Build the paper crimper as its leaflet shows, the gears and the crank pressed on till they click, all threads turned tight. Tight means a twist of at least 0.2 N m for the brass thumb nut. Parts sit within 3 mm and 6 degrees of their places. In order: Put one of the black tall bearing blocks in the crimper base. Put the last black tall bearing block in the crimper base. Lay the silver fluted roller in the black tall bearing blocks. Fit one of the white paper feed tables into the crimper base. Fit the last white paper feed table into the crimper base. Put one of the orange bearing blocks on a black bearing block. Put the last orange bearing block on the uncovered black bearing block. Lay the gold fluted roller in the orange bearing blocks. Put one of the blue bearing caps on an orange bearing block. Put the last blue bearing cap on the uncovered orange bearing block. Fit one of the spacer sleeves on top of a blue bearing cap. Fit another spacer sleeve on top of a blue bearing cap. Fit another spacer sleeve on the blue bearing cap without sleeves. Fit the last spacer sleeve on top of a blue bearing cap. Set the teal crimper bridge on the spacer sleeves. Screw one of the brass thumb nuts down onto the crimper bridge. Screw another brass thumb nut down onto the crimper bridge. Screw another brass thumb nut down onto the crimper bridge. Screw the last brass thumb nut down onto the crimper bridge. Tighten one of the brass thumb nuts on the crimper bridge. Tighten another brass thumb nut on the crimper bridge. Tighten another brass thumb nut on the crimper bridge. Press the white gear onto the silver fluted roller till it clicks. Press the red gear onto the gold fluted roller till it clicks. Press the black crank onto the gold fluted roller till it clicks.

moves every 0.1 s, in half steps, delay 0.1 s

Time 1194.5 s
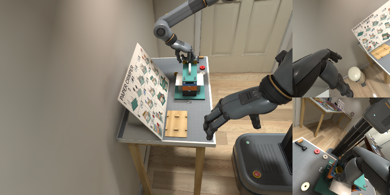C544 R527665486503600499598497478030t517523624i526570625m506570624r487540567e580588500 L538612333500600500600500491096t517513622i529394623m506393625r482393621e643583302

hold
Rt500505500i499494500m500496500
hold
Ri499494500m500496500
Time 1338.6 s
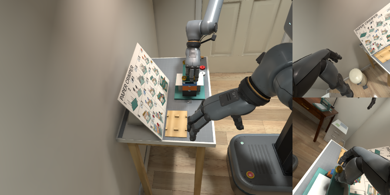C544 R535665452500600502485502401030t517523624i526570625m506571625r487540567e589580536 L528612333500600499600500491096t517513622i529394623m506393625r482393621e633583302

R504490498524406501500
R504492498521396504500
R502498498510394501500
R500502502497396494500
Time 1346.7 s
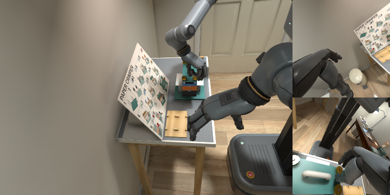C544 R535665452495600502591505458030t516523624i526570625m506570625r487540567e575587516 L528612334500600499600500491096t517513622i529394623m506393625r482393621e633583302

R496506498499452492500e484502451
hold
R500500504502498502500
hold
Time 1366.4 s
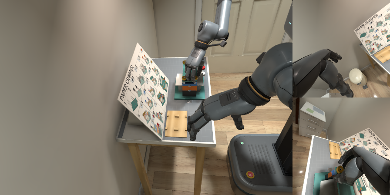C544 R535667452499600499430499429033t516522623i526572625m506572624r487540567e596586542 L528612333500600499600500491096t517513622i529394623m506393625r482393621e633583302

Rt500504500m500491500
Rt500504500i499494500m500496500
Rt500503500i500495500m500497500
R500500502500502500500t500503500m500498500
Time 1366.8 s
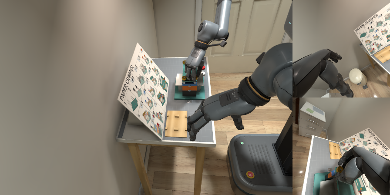C544 R535666452499600499430499429022t517526623i525565625m506565624r487540567e596586542 L528612333500600499600500491096t517513622i529394623m506393625r482393621e633583302

R500500500500512500500t500504500
R500500500500524500500t501507498i500495498m500497498
R500500500498532500500t502523492i499487495m500489495r500500497
R500500502498532500500t505535484i498481492m500483491
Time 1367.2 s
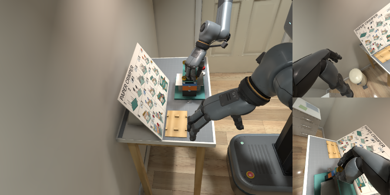C544 R535666452499600499420498440017t516529623i525562624m506563624r487540566e597590542 L528612333500600499600500491096t517513622i529394623m506393625r482393621e633583302

R498500502500532500500t505533486i499483494m500484493r500500497
R498498502502532500500i499482494m500484493r500500497
R498498502500532502500t506530487i499483494r500500497
R496500502500532502500t507527490i499485495m500486495r500500497
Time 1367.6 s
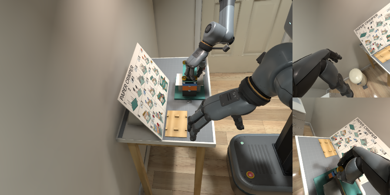C544 R536666451499600499409499458015t514530623i525561624m506563624r487540563e597594541 L528612333500600499600500491096t517513622i529394623m506393625r482393621e633583302

R498500504500532500500t508521493i499489496m500489496r500500497e491514489
R498500504500532500500t508515496i499493498m500493497
R496500504502532500500t509510498i500495499m500494498r500501497
R498500504502534500500t509508498i500497499m500496498
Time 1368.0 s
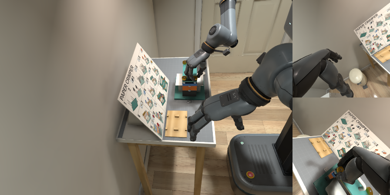C544 R535666451498600499402498482015t516530623i525559624m506564625r487541559e595599538 L528612333500600499600500491096t517513622i529394623m506393625r482393621e633583302

R499500508502534500500t504505499i500499500m500496499
R499502510500534500500t501504499i500500499r500501499
R499502510502534500500t499507498i500498499m500493497r500501500e486512481
R501502508502532498500t499512497i500494498m500490496
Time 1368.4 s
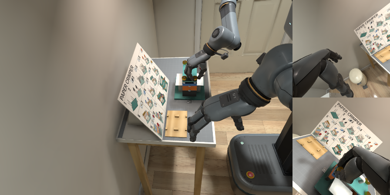C544 R535666451498600499400498504016t520530623i525561625m506564625r487542557e593602536 L528612333500600500600500491096t517513622i529394623m506393625r482393621e633583302

R501502506502532498500t500517495i499490497m500490496 L500500504
R501502506502532500500t500521493i499489496m500488495
R501502506502532500500t501520493m500489495r500501499
R501502508500530500500t502518494i499492497 L502498502
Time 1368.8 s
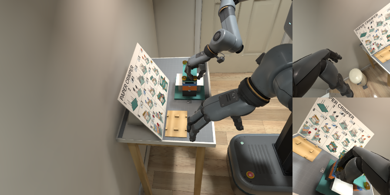C544 R535666451498600500405498530014t517530623i525559624m506564624r486542557e590607529 L528612333500600500600500491096t517513622i529394623m506393625r482393621e633583302

R503502508500520500500i499493498
Rt503517495i500494498m500489496
Rt503516495i500495498
Rt503514496m500490496
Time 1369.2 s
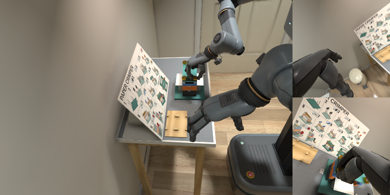C544 R535666451497600500407498538015t516530623i525559624m506564625r486543556e589609528 L528612333500600500600500491096t517513622i529394623m506393625r482393621e633583302

Rt502510497i500497499m500493497
Rt501503499i500499500m500497499
Rt500499500i500501500m500501500
Rt500499500i500501500m500501500
R503502508t500499500i500501500m500502500
R503502506502500498500t500498500i500502500m500502500
Rt500495500i501506500m500506500r500499502 L500498502
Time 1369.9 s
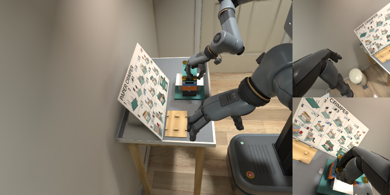C544 R535666452498600501408498539021t516527623i525563625m506567625r486543556e589608528 L528612333500600499600500491096t517513622i529394623m506393625r482393621e633583302

Rt500493500i501510500r500499505
Ri501510500r500499505
Rt500498500i500505500r500499505
R500496500i500501500r500499505
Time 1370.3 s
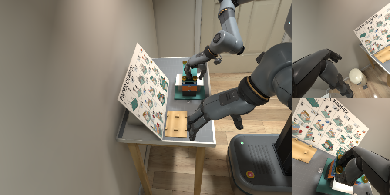C544 R535666452498600501408498538035t516521623i526573625m506572625r487542561e589608528 L528612334500600499600500491096t517513622i529394623m506393625r482393621e633583302

R500476500i500498500r500499504e494484503
R498458498500498500500i500499500r500499503
R490458499500488500500r500499502
R482468502500476500500
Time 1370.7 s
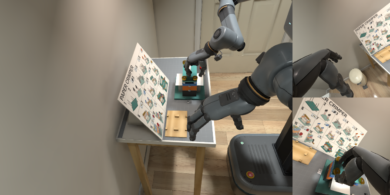C544 R534660452498600501406498535034t516521623i526572625m506572625r487540566e588605529 L528612333500600499600500491096t517513622i529394623m506393625r482393621e633583302

R476478503500468500500
R474486505500464500500
R472494505500464500500
R472498505500464500500
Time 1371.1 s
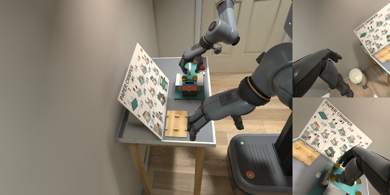C544 R529656453498600501401498510034t516521623i526572625m506572625r487540567e590600534 L528612333500600499600500491096t517513622i529394623m506393625r482393621e633583302

R474504503498464500500e512478521
R476512505498464500500
R482518504500464500500
R486522504500466500500
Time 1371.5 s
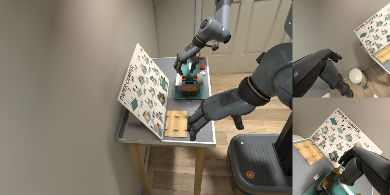C544 R524659453499600500402499483034t516521623i526572625m506572625r487540567e592596537 L528612333500600499600500491096t517513622i529394623m506393625r482393621e633583302

R492524501498476500500
R496526500498486500500
R500528500
R500526500500498500500
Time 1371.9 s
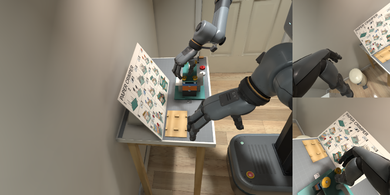C544 R522664453499600499405498470034t516521623i526572625m506572625r487540567e593597537 L528612333500600499600500491096t517513622i529394623m506393625r482393621e633583302

R500516500
hold
hold
R502500500
Rt500502500i500498500m500497499
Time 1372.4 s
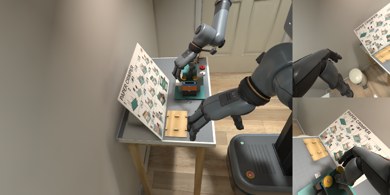C544 R522666453499600499405498470034t516521623i526572625m506572625r487540567e593599537 L528612333500600499600500491096t517513622i529394623m506393625r482393621e633583302

Rt500504500i500496500m500494499
R500500500500500502500i500496500m500495500
Rt500504500i500495500m500496500
Ri500495500m500496500
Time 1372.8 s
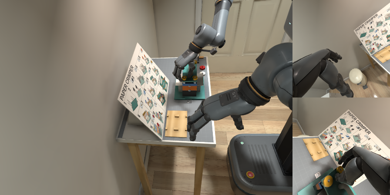C544 R523667453498600499405498470027t516524623i525569625m506567624r487540567e594599537 L528612333500600499600500491096t517513622i529394623m506393625r482393621e633583302

Rt500503500i500495500m500495500
R500500500500502500500t500503500i500495500
R500500500500510500500t500503500i500495500m500501500
R500500502500520500500t500499500i500497500
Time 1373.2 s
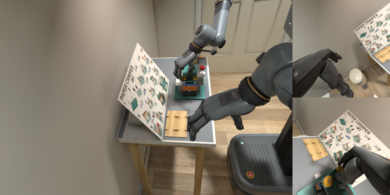C544 R522666453498600499404498470020t516527623i525563625m506564625r487540567e594599537 L528612333500600499600500491096t517513622i529394623m506393625r482393621e633583302

R500500502500524500500t502513497i500494498m500492497r500500499e491506489
R500500502500526500500t503524492i499489496m500486495r500500497
R500500502500526500500t502517495i499491497m500490497
R500500504500526500500t502519494i499490496m500490496r500500497
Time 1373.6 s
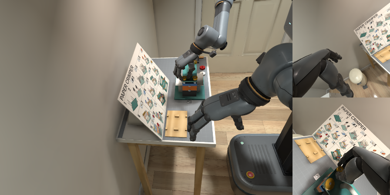C544 R522667453498600500401498489016t516530623i525561625m506563624r487540565e592602534 L528612333500600499600500491096t517513622i529394623m506393625r482393621e633583302

R500500504500526500500t504522493i499489496m500488495r500500497
R500500504502526500500t505526491i499487495m500486494r500500497
R501500506502526500500t506529488i499486494m500484493r500500497
R501500506500526500500t507532486i499484494m500482492r500500497
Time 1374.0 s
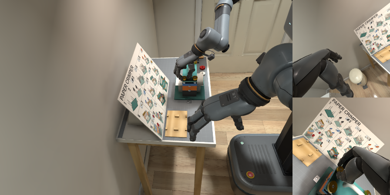C544 R522667453498600500400498505015t515530623i525561624m506563625r487540562e591604532 L528612333500600499600500491096t517513622i529394623m506393625r482393621e633583302

R501500508500526500500t507534485i499483493m500482491 L500498504
R501500508500526500500t508533485r500501498
R501500510500528500500m500481491r500501498e490506483
R501500510502528500500
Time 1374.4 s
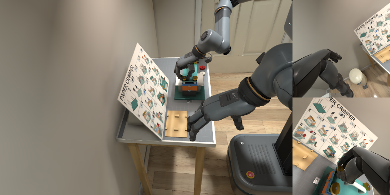C544 R522667453498600500403498526014t514531623i525561624m506563625r487541558e588608528 L528612333500600500600500491096t517513622i529394623m506393625r482393621e633583302

R501500510502528500500
R503500510500528500500r500501499
R503500512500528498500
R503500512502528498500
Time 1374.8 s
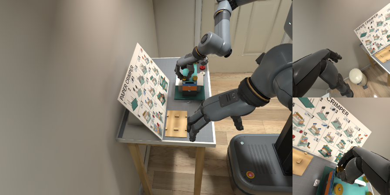C544 R522667453497600500410498544015t514531623i525561624m506563625r487542557e587610524 L528612333500600500600500491096t517513622i529394623m506393625r482393621e633583302

R503500510502528500500 L502498504
R505500509502528500500
R505500511500528500500t510533485r500501500e492506483
R505500511500526500500
